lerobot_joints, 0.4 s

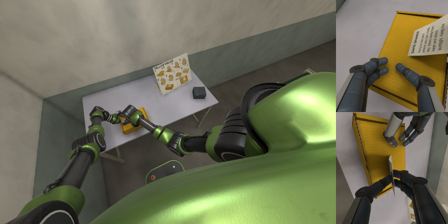R joints -33 17 80 2 -100 32, 568 45 160, 60 1 -80, 80 2 60, 0, tips 0 -6 145, 12 7 146, -12 7 146. L joints 4 39 27 33 -94 -11, 652 126 99, 33 -52 -79, -94 -27 -21, 15, tips 0 17 145, 12 -17 147, -12 -14 146. Torso joints 763. Base. Camera 90 -27 972, 45 -21 -87, -42 -91 0
{"right_j1.pos": -32.8, "right_j2.pos": 16.8, "right_j3.pos": 80.3, "right_j4.pos": 1.7, "right_j5.pos": -99.8, "right_j6.pos": 32.0, "right_grip.pos": 0, "right_thumb_x.pos": 0.0, "right_thumb_y.pos": -5.8, "right_thumb_z.pos": 144.5, "right_index_x.pos": 11.5, "right_index_y.pos": 6.6, "right_index_z.pos": 146.1, "right_middle_x.pos": -11.5, "right_middle_y.pos": 6.6, "right_middle_z.pos": 146.1, "left_j1.pos": 4.1, "left_j2.pos": 39.4, "left_j3.pos": 27.3, "left_j4.pos": 33.3, "left_j5.pos": -93.9, "left_j6.pos": -10.9, "left_grip.pos": 12, "left_thumb_x.pos": 0.0, "left_thumb_y.pos": 16.6, "left_thumb_z.pos": 145.1, "left_index_x.pos": 11.5, "left_index_y.pos": -17.1, "left_index_z.pos": 146.7, "left_middle_x.pos": -11.5, "left_middle_y.pos": -14.0, "left_middle_z.pos": 145.8, "t1.pos": 762.8, "forward.pos": 0.0, "left.pos": 0.0, "turn_left.pos": 0.0}

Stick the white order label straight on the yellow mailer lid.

{"right_j1.pos": -33.1, "right_j2.pos": 16.2, "right_j3.pos": 82.8, "right_j4.pos": 0.7, "right_j5.pos": -100.2, "right_j6.pos": 32.0, "right_grip.pos": 0, "right_thumb_x.pos": 0.0, "right_thumb_y.pos": 4.3, "right_thumb_z.pos": 139.8, "right_index_x.pos": 11.5, "right_index_y.pos": -3.1, "right_index_z.pos": 141.5, "right_middle_x.pos": -11.5, "right_middle_y.pos": -3.0, "right_middle_z.pos": 141.5, "left_j1.pos": 4.0, "left_j2.pos": 41.2, "left_j3.pos": 22.4, "left_j4.pos": 33.3, "left_j5.pos": -91.8, "left_j6.pos": -11.8, "left_grip.pos": 25, "left_thumb_x.pos": 0.0, "left_thumb_y.pos": 24.6, "left_thumb_z.pos": 147.1, "left_index_x.pos": 11.5, "left_index_y.pos": -17.3, "left_index_z.pos": 146.0, "left_middle_x.pos": -11.5, "left_middle_y.pos": -30.6, "left_middle_z.pos": 150.8, "t1.pos": 761.9, "forward.pos": 0.0, "left.pos": 0.0, "turn_left.pos": 0.0}
